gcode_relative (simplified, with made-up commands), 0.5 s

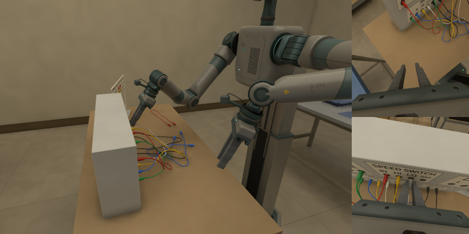R 732 -54 208, 54 0 -84, 0 -100 0, 12. L 495 413 245, 29 -18 -94, -51 -86 0, 34. Base. Camera 826 902 646, -30 -87 -40, -95 32 1

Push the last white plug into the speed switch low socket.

T1 G91 G1 X7.5 Y-0.4 Z-0.2 A0.0 B0.0 C0.0 S0.4
T2 G91 G1 X-0.4 Y0.0 Z0.2
M100 (base) -0.3 -0.2 0.0
